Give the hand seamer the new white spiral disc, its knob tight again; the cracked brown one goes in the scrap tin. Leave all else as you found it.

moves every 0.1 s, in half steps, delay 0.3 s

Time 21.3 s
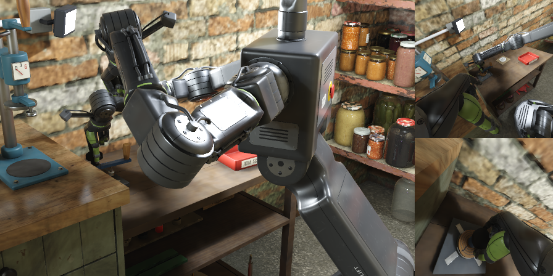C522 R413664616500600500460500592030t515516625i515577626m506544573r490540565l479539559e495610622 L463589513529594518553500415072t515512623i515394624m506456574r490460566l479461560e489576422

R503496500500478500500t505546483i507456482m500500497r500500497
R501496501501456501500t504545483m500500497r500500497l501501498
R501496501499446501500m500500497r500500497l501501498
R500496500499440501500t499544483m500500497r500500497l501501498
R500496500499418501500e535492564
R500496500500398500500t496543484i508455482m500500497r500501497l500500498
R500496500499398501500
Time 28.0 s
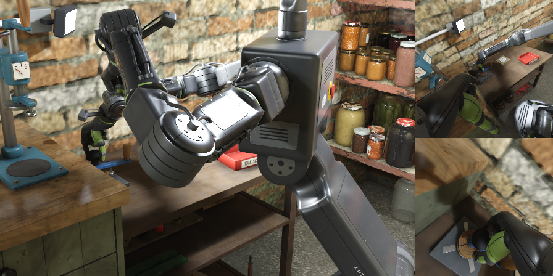C522 R413664616499600499434500575038t515510625i515583626m506544574r491539565l479538559e500610632 L463589513529594518553500415072t515512623i515394624m506456574r490460566l479461560e489576422

R504498504500416500500t500505499i501492499e540502580
R506498503500394500500t500513498i502484497m500500497r500500497l500500497
R506500503499390499500t500520496i502478495l501500497
R504498501500396500500m500500497r500500497e537486560
R504498501500406500500t499521495i503478495m500500497r500500497l501501498e524474545
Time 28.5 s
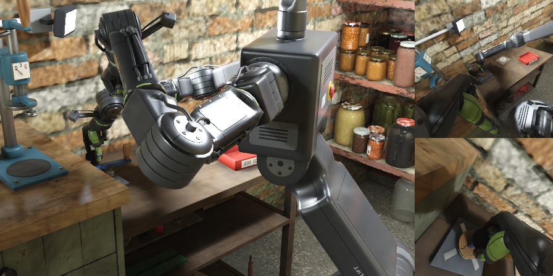C522 R413663616500600500434500575031t516515625i515578626m506544574r490540566l479539560e500610631 L463589513529594518553500415072t515512623i515394624m506456574r490460566l479461560e489576422

R504498504500414500500t499520496m500500497l501500498
R504498504499422501500m500500497r500500497l500500498
R501498504499428501500i502477495m500500497r500501497l500500498
R501498504500430500500
R501498504500430500500m500500497r500501497l500501498
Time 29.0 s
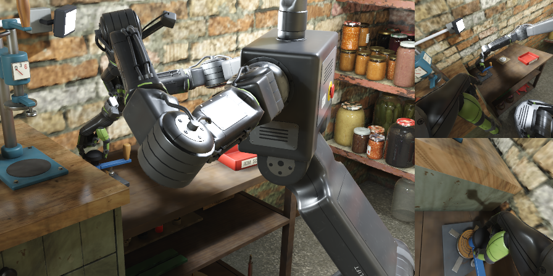C522 R413664616501600501400501493029t517517624i516578625m506544569r490540561l479540555e508606646 L463589513529594518553500415072t515512623i515394624m506456574r490460566l479461560e489576422

R500498506500428500500
R500498506500432500500
R501498504499456501500m500501498r500501499l500501499
hold
hold
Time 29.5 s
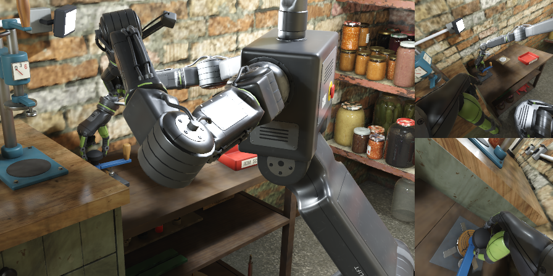C522 R413664616500600501426501433029t517517624i516577625m506544565r490541557l478541552e503606640 L463589513529594518553500415072t515512623i515394624m506456574r490460566l479461560e489576422

hold
Rt499510499i501488499
Rt500499500i500499500
Rt500498500i500502500
R501498504500506500500t500496500i500504500
